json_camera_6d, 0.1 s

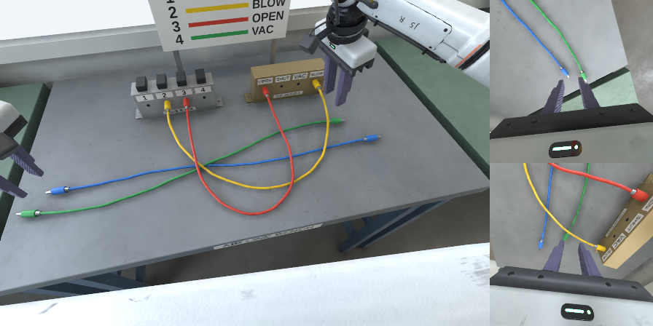R 223 -171 589, 22 43 87, -41 -77 49, 36. L -422 35 456, -24 47 85, -23 82 -52, 36. Base. Head -7 57. Camera 500, 0 -54 -84
{"right": {"position": [0.223, -0.171, 0.589], "rotation": [-0.883, 0.469, -0.009, -0.413, -0.769, 0.488], "gripper": 0.036}, "left": {"position": [-0.422, 0.035, 0.456], "rotation": [0.943, 0.321, 0.089, -0.230, 0.821, -0.523], "gripper": 0.036}, "base": [0.000, 0.000, 0.000], "head": [-0.120, 1.000]}

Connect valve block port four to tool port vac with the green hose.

{"right": {"position": [0.236, -0.163, 0.594], "rotation": [-0.934, 0.352, 0.065, -0.270, -0.810, 0.521], "gripper": 0.036}, "left": {"position": [-0.443, 0.055, 0.452], "rotation": [0.964, 0.216, 0.155, -0.101, 0.837, -0.537], "gripper": 0.036}, "base": [0.000, 0.000, 0.000], "head": [-0.119, 0.998]}
